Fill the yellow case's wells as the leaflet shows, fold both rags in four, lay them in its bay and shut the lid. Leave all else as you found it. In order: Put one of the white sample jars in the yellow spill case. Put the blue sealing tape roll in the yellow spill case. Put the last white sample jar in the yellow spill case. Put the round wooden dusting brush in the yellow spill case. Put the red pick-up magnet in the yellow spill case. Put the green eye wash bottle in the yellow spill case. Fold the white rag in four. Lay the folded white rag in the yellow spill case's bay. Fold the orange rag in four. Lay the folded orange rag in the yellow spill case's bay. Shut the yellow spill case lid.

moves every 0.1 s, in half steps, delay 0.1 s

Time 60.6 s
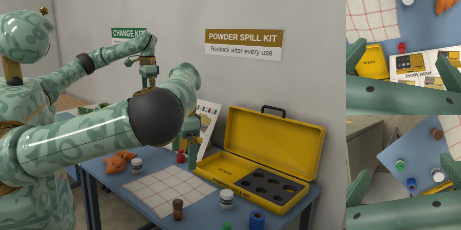C518 R504589430500600500467500594110e490534359 L472573545500600499467501594110e405541559

hold
B501501503
B504504510
R499500501 L499500501 B508507519
B512511529
B515514538
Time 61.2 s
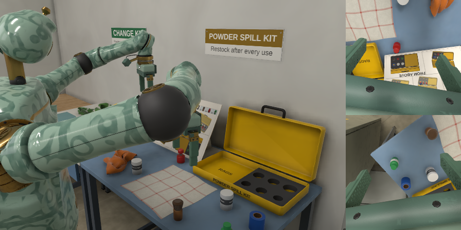C518 R505589441500600500461500592110e496534369 L468572554500600500461500592110e399541564

B517517545
B519520551
R498498501 B521521555
B523522558
B524523560
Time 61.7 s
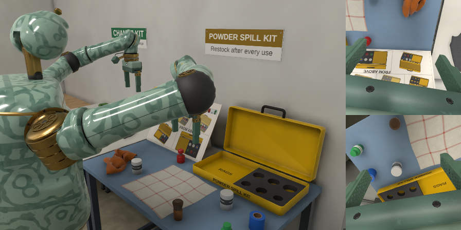C518 R506589479500600500444500583110e511534407 L447572582501600500444501583110e377541579

B523523559
R497498499 B522522557
B520520553
B518518547
B516516540
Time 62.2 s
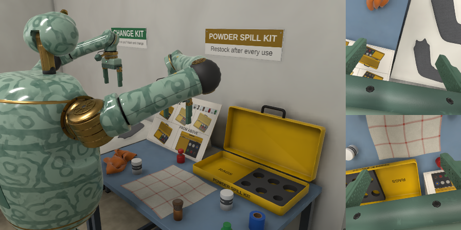C518 R499589519500600500428500569110e519534449 L419573607501600500428501569110e352541589

B513513532
B510509524
B506505515
hold
hold
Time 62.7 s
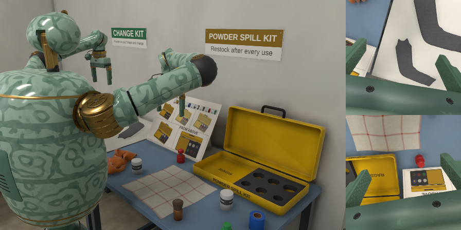C518 R494589533500600500422500563110e519534465 L407573615501600500422501563110e342541591

hold
hold
hold
hold
hold
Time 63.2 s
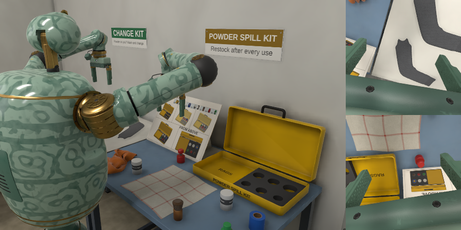C518 R494589533500600500423500563110e519534465 L408573615501600500423501563110e342541591

E496502
E476511
E445525
E415538
E399545
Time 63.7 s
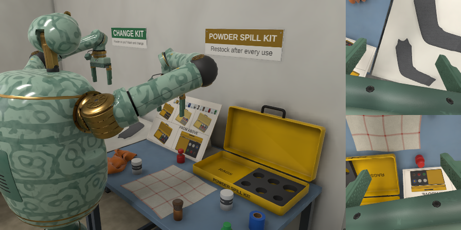C518 R494589533500600500423500563110e519534465 L408573615501600500423501563110e342541591

E402544
E425534
hold
hold
hold
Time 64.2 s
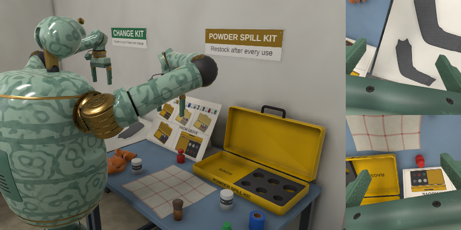C518 R494589533500600500423500563110e519534465 L408573615501600500423501563110e342541591

hold
hold
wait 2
R490506499499520501465 L483512495500520500460
R477514501499542504500 L463528490500544500460
R465522502496564507500 L444542486500566500460
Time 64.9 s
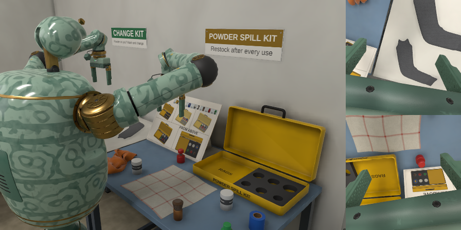C518 R493590533499600500430500571084e520535466 L405575614500600500430500571087e338544591

R459528503495580509500 L432552482499582501468
R458528501496586510500 L427556481499586501500
R456530503499588510500 L429558479499588501500
R458530504499588510500 L429558479500590500500
R458528507502586510500 L427556481500590500500
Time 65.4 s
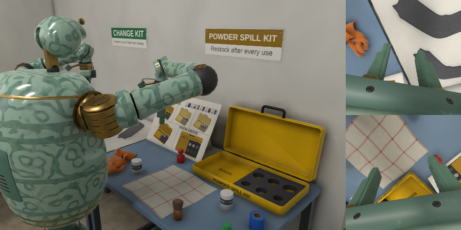C518 R481598534490599501500499600075e521545470 L387590609500600500502500600040e319557585

R456528508505588510500 L426556480499590501500
R458530507505588510500 L430554481499586501500
R459530505507588510500 L443544485500572500500
R461530507509588508500 L461530488500550500500
R463528507509588508500 L480514495500526500500
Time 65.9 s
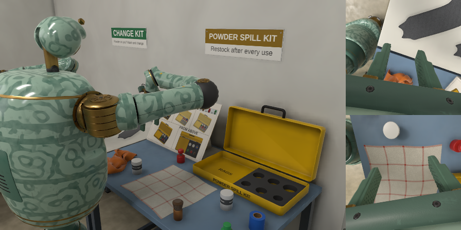C518 R470606536488598516575499566075e522557471 L369604605500600500570500571040e303560574

R465528508509588505500 L494504497
R465530508510590501500
R465530505511588500500e476532546
R466532504511586500500
R472536504511582500500e462516555
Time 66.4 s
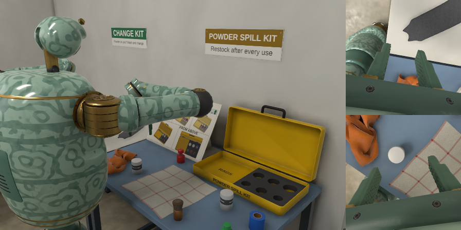C518 R460615538505595529599499486075e516565482 L367606604500600500575500566040e302560573

R479550502507556498500e467504543
R484564499503530500500e478504529
R493566499e486504517
R500556497500502500500e493508507
R501530499e496510502
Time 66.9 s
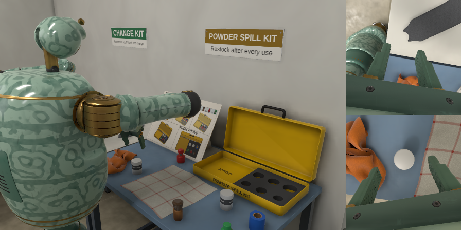C518 R456631539517594530587500451075e510567490 L367605604500600500575500566040e302560573

R499510499e500504500
hold
hold
hold
hold
R500522503e496504504
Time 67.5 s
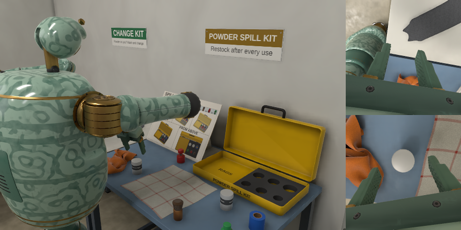C518 R456633539517594530587500452075e510568490 L367605604500600500575500566040e302560573

R500546508e492510509
R500554508501502499500e490520507
R500552506e490518507
R500546500e489512509
R500538500500500500463e496510504
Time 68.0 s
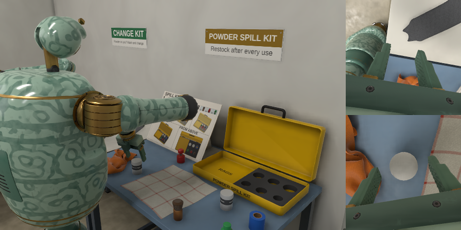C518 R456646541517594530587500451075e507572493 L367605604500600500575500566040e302559573

R500522500
R500508500
hold
hold
hold
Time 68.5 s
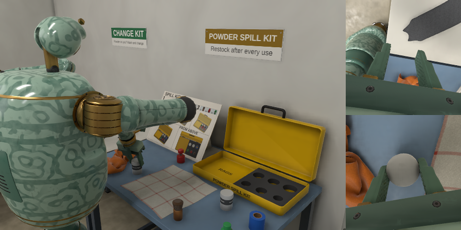C518 R456650541517594530587500451045e506573493 L367605604500600500575500566040e302560573

R500504497500500500490
hold
hold
R501474499
R501442499
R501416499
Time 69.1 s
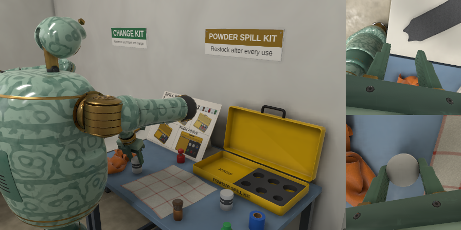C518 R456644541517594530587500451045e507569493 L367605604500600500575500566040e302560573

R508404497
R532410492
R562428484500502500500
R593460478500510500500
R612486471500520500500
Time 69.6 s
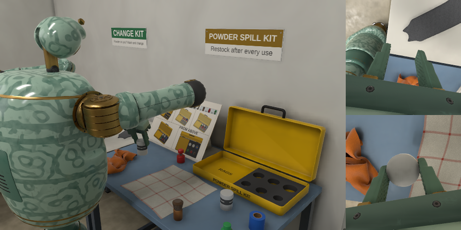C518 R469623538518594530585500448045e517555481 L367605604501600500575500566040e302560573

R621500468500522500500
R621502468499518499500
R621502468499516499500e529494411
R621502468500516500500
R621500468500516500500
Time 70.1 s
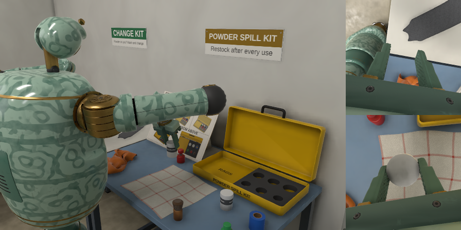C518 R503624529522594526575501434045e527555454 L367605604501600500575500566040e302560573

R621502468499516499500
R621502468499516499500
R619502470500516500500
R619502470501516499500
R621502468500516497500e499500469
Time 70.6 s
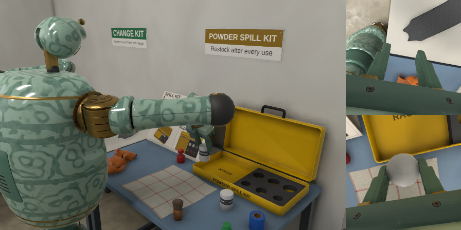C518 R536625521525594522564501423045e528557438 L367605604500600500575500566040e302560573

R619500467499516499500e500500483
R617502470499518499500e500502494
R608510479501516499500
R596520489501512499500
R581538502499508499500
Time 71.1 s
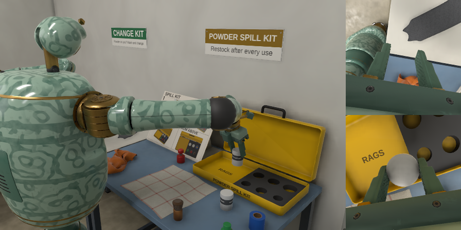C518 R567628513528594518553501415045e528559437 L367605604500600500575500566040e302560573

R567550514
R550550520 L499500501
R533542520
R515524514
hold
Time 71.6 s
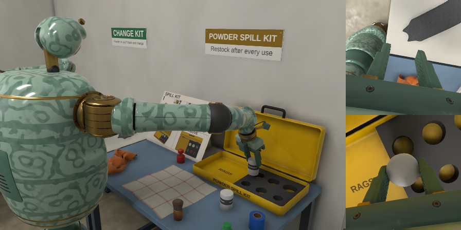C518 R580639517529594517551500414045e527566449 L367605605500600500575500566040e302560573

R497500503
hold
R500500503
R516500509
R530504518
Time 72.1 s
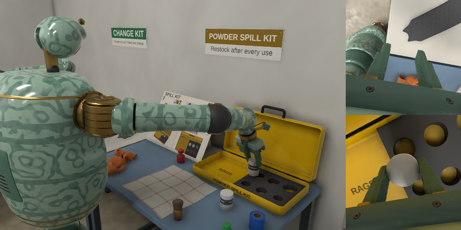C518 R582639518529594517551500414045e527567451 L367605604500600500575500566040e302560573

R529512516
R522518512501500499500
R511520505
R503518500
R500510500
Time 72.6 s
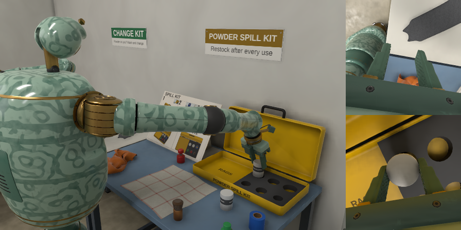C518 R587644521529594517551500414045e525572459 L367605604500600500575500566040e302560573

hold
hold
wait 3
R497496503
hold
hold
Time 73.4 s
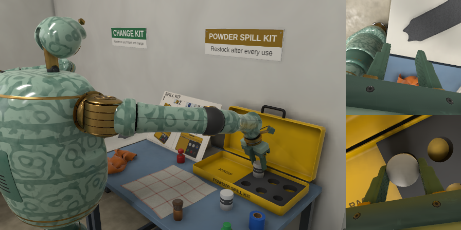C518 R587644521529594517551499414045e525572460 L367605604500600500575500566040e302560573

hold
R497506500
R497516500500500500510
R497520500
R499518499
R500510497
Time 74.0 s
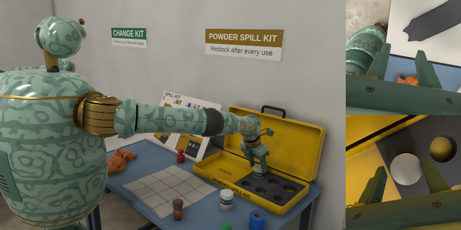C518 R586648521529594517551499414055e524574461 L367605605500600500575500566040e302560573

hold
hold
R499494499
R500470500
R500442497
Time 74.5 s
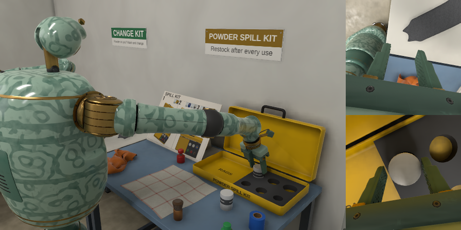C518 R587646521529594517551499414055e525573460 L367605605500600500575500566040e302560573

R495420485
R489412468500500500523
R480438431504500496500
R467476398505502491500
R461500381505502491500
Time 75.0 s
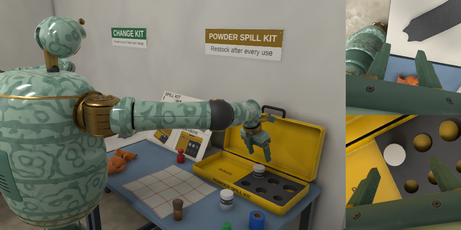C518 R582629507534592519551499414078e528561436 L367606605500600500575500566040e302560573

R458508378505502491500
R460512379507502493500
R458514378507502493500
R460512377507502490500
R461512378507502490500
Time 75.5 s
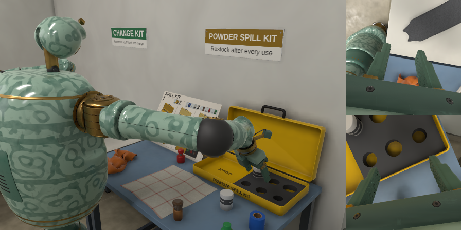C518 R571632473543587524549500413078e516562398 L367605604500600500575500566040e302560573

R460518385504500493500e424502403
R463524396501500496500e428504421 Le500502500
R472526419e446504446
R481524441
R489516468
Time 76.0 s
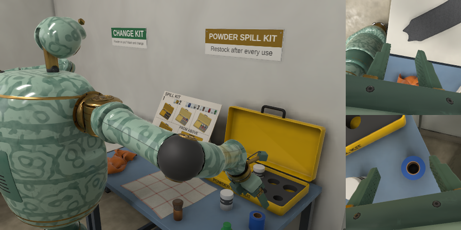C518 R562638448547584526549500413078e499563379 L367605604500600500575499566040e302559573

hold
hold
hold
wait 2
R501500499
hold
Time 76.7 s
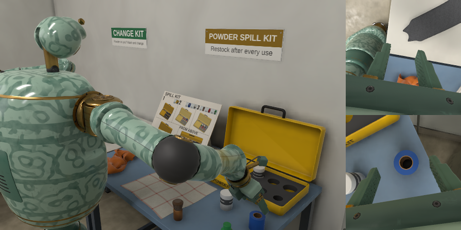C518 R562638447547585526549500413078e498563379 L367605604500600500575500566040e302559573

hold
R499500499
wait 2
R509520503
R516540507
R514546508
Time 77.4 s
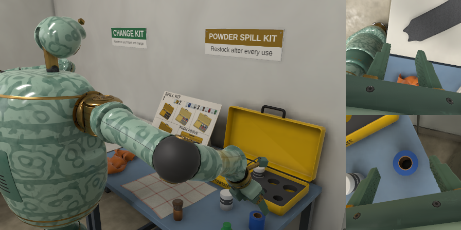C518 R563642447547585526549500413078e501563381 L367605604500600500575500566040e302559573

R509546505
R504542501
R501536499501500501463
R499522499
hold
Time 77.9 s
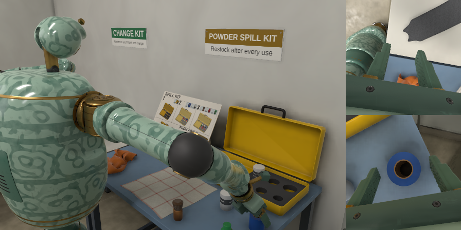C518 R565653448546585526549500413058e506564386 L367605604500600500575500566040e302559573

hold
R500500500
hold
R500500500500500500490
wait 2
R500476500
R501448501
R501422501
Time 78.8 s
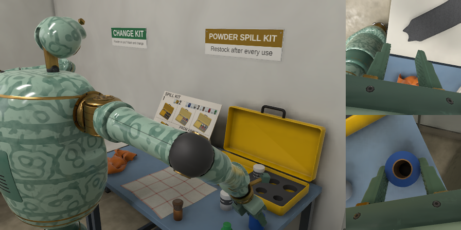C518 R565650448546585526549500413048e504563384 L367605605500600500575500566040e302560573

R503406506e472498474
R513410526500502500500
R527424550500506500500
R543456577499510499500
R554486595499514499500
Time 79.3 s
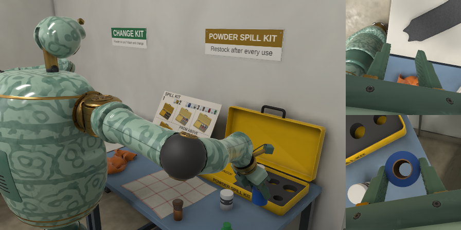C518 R569628456547585525546500411048e507562387 L367605604500600500575500566040e302559573

R558500602499514499500
R558504602500514497500
R556514592501514499500
R557524579501512499500e543502603
R558538558
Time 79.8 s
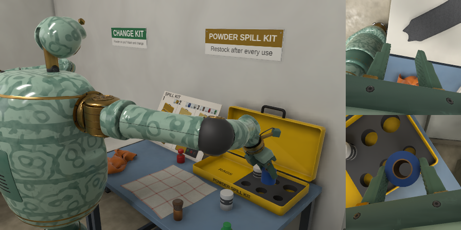C518 R585630482549585518534500406048e524563415 L367605605500600500575500566040e302560573

R555548541
R545550523
R534542513
R520522505
R506506500
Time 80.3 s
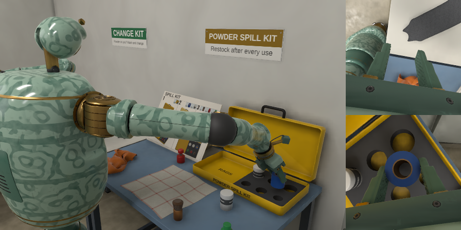C518 R597642491550585517533500405048e527568430 L367605605500600500575500566040e302560573

hold
hold
R520500505
R539502512
R549502516
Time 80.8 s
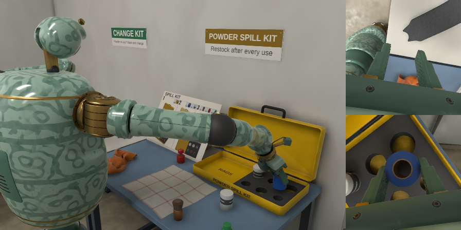C518 R601642492550585517533500405048e528569435 L367605604500600500575500566040e302560573

R550504514
R537510510
R520518505
R508522500
R503520500
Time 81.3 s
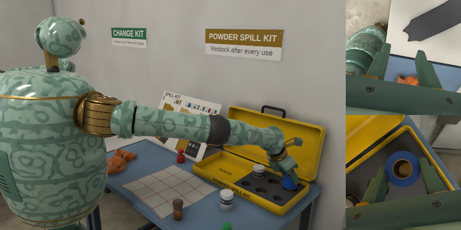C518 R610646495550585517533500405048e526575447 L367605605500600500575500566040e302560573

hold
R499502499
hold
hold
R500506500
